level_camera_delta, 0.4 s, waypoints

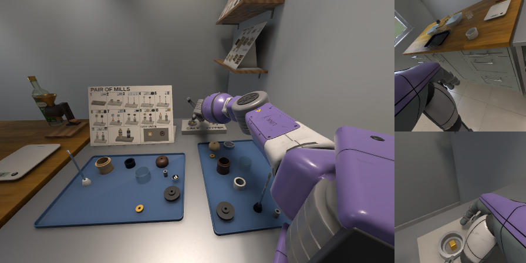R -15 383 774, -50 76 42, 64 0 77, 45, tips 15 6 124, 15 87 125, 6 45 69, -10 40 62. L -500 208 -328, 0 100 0, 78 0 -62, 96, tips 15 12 123, 21 -106 124, 4 -106 125, -13 -107 122. Base. Head -52 31. Camera 1344, 0 51 86, 100 0 0

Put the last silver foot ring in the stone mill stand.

R601477396500505500499t500500500i500500500m500499505r500500504 L500500500 B500500500 E500500
